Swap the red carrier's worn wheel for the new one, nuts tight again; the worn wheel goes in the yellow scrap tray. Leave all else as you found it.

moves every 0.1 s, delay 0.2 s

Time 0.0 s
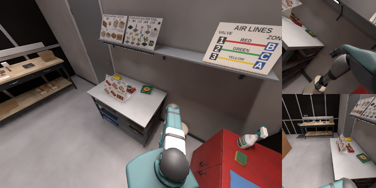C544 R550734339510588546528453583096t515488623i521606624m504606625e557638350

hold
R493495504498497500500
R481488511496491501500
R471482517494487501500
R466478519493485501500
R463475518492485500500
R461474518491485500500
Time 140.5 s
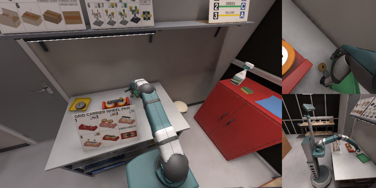C544 R473687442502600495468505595029t516516607i516577608m507543575e509589345

R500528500
R500520500
R500511499
hold
hold
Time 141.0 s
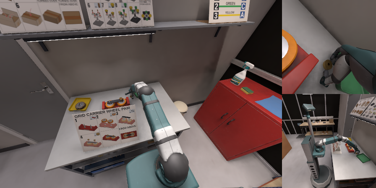C544 R473697441502600495468505595029t516516607i516577608m507543575e508595347

hold
Rt501506499i501495500
hold
Ri500495500
Rt500503500i500495500
Ri501495500
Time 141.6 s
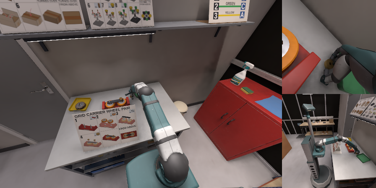C544 R473698441502600495468505595022t517521606i517573608m507543575e508596348

Rt500499500i501495500
Rt499496500i500495500
Rt500497500i499500500
Rt500503499i500498499m500500499
Rt501508499i501496498m500500497
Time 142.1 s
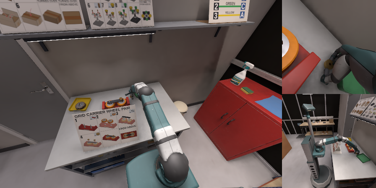C544 R473698441502600495468505595019t517521606i517566608m507543575e508596348

Rt500509498i501494497
Rm500500497
R500497500t500507498i501493498m500500497
R500493500m500500497
R500487500t501506498m500500497
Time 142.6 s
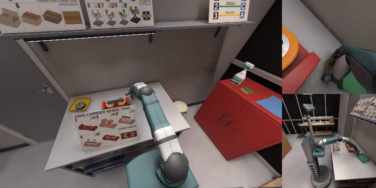C544 R473698441502600495468505595015t517525606i517566607m507543571e508596348

R500481500m500500497
R500482500
R500490500m500500497
hold
hold
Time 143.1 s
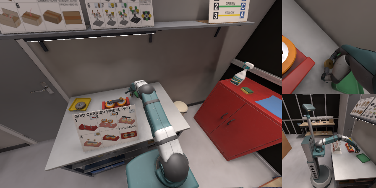C544 R473691441502600496468505595015t517525607i517567608m507543567e509591346

R490489497500499500500m500501498
R479479494500497500500
R467476491500495500500
R459479488500493500500
R456481486500493500500
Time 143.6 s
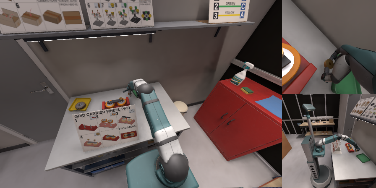C544 R467685440502600495465505594015t517526607i517567608m507544564e507589345

R456482483500493500500
R457481478500492500500
R459481474500492500500
R462482470499493500500
R465482467499493500500
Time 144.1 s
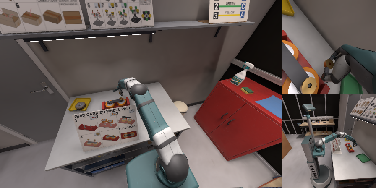C544 R444675430503600496452505588015t517526607i517567608m507544563e498585339

R467484464500493500500
R469487463500493500500
R473497467500494500500
R479508474500495500500
R487515485
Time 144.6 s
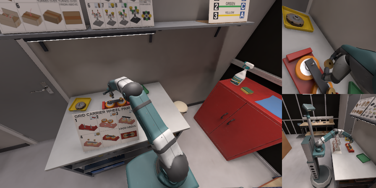C544 R426667412503600496441505581015t517526607i517567608m507544563e492575330

R495516494
R499511498
R500504499500500500500
hold
R500499500
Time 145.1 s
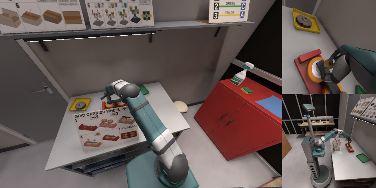C544 R422673407503600496438505578015t517526607i517567608m507544563e489576328

hold
R500501500
R500503499
R499505500
R500506501
R500506501
R500505500
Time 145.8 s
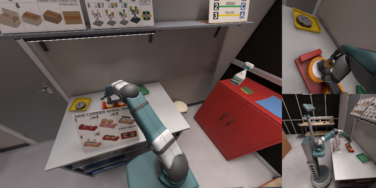C544 R422675406503600496438505578015t517526607i517567608m507544563e488577328

R500505500
hold
hold
R500503500
R500506500
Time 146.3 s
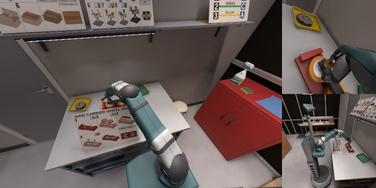C544 R422677407503600496438505578015t517526607i517567608m507544563e488578328

R500504500
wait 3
Rt499504498i501494498
Rt500501499i501498499
Rt500499500i500501500
Rt500497500i500503500
Rt499495500i499504500
hold
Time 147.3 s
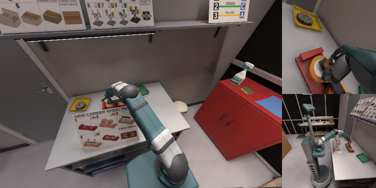C544 R422678406503600496438505578016t517525607i518567608m507544563e488579329

Rt500498500i500503500m500500501
Ri500502500m500499505
Rt500501500m500500506
Rm500500506
Rm500500506
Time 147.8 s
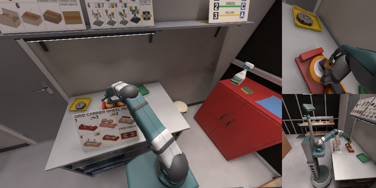C544 R422678407503600496438505578023t517520607i517572608m507544565e488579329

hold
Rm500500503
R500498500
R500488500
R502476500499500499500
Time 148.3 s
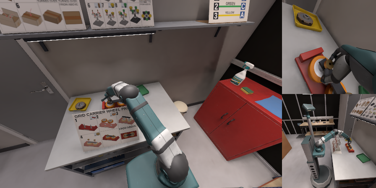C544 R422678407503600496438505578022t516521607i517573608m507544573e488579329

R510471497497501497500
R518472494494502495500
R525480491491503493500
R529489490489503492500
R527494491490503493500
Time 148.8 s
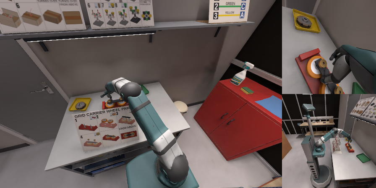C544 R426667405507599492439511579022t516521607i517573608m507544574e491572326

R522496493492502494500
R513498496495501496500
R505499499
hold
hold
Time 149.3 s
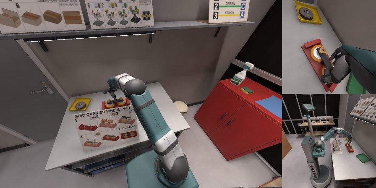C544 R438663400517596476445529578022t516521607i517573608m507544574e495568326

hold
hold
R500501500
hold
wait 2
Rt504502501i499503501m500500502
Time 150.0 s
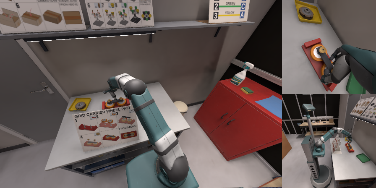C544 R438663400517596476445529578022t516521607i517573608m507544574e495569326

Rt526515503i499518508m499499515
Rt545535496i501546505m497528546
Rt546553482i505556495m497581544
Rt524561469i507550481m499602515
Rt497553468i509526484m501579487
Ri507511490
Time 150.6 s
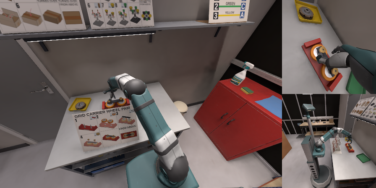C544 R438663400517596476445529578033t567560601i518624612m503592627e495569326

Rt489514491i504502499m500508494
Rt495500503i503493508m500477513
Rt494489513i503485514m500420512
Rt486482518i502475519m501397473
Rt477480515i502480513m501422445
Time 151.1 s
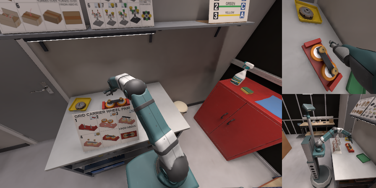C544 R438663400517596476445529578020t557601577i527638603m504634618e495569326

Rt482487507m501468448
Rt489493503i500491504
Rt496497500i499494503
Rt499497502m500501495
R501509500t500498500
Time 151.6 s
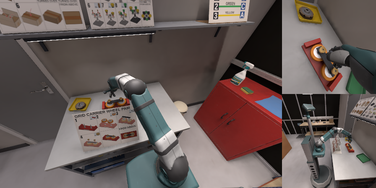C544 R438663400517596476445529578000t534580594i529613620m505539569e495569326

R501524500
R500526492500499500500t499499500
R498513478500498500500m500500499
R492502472500496500500
R481499477500495500500
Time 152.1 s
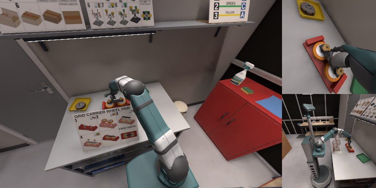C544 R439671399517595476445530578000t533578594i529610622m505540565e494571327

R475500493500496500500i502501499
R476501513
R488500524500501500500
R503500527500503500500
R517500519500504500500i498501500
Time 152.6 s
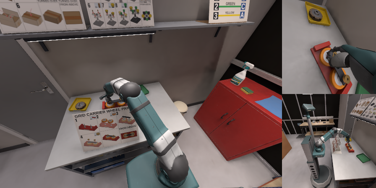C544 R429672395519595477440530574000t532578595i530609622m505540564e490572325

R526500504500504500500i497499501
R525499489i497497502
R515500477500500500500
R499500473500497500500i500493502
R483500478500495500500
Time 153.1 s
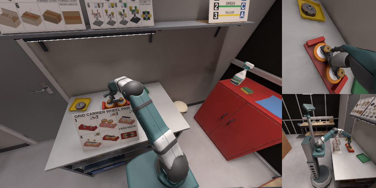C544 R437672397517596476444530577000t532578595i527613621m505540564e492572327

R474500492500495500500i504498500
R476501512i502501500
R488501524499501500500i502502500
R503500526500503500500i500503499
R517500519500504500500i498504499
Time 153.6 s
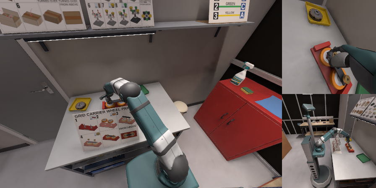C544 R430672393519596477440529574000t532578595i529607622m505540564e490572325

R528500505500505500500
R526500490i496498501
R516500477500500500500i497493502
R500500473500497500500i500492503
R483500477500495500500i501495502
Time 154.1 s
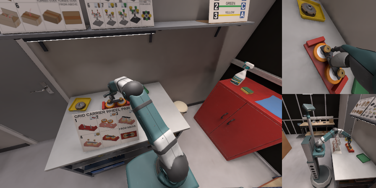C544 R437672397517596476444530578000t532578595i527615620m505540564e492572327

R475500492500495500500i502498501
R475500512i503501500
R487500524499501500500i503503499
R503500527500503500500i501504499
R517500519500504500500i499504499
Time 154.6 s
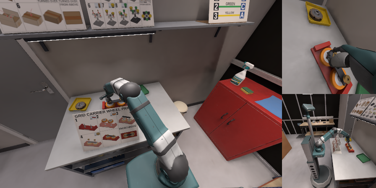C544 R429672395519596477440530574000t532578595i529604623m505540564e490572325

R528500505500505500500i498502499
R527500490i497500500
R517500477500500500500i497494502
R500500473500497500500i499495502
R483500476500495500500i501494502
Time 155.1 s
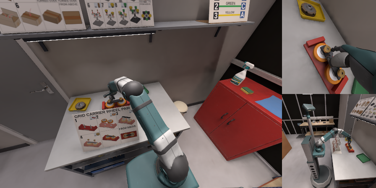C544 R437672398517596476444529578000t532578595i528617618m505540564e492572327

R474501490500495499500i506496502
R473501510i506499500
R484501524500500500500i504503499
R502501527500503500500i502503499
R518500518500504500500i500503499
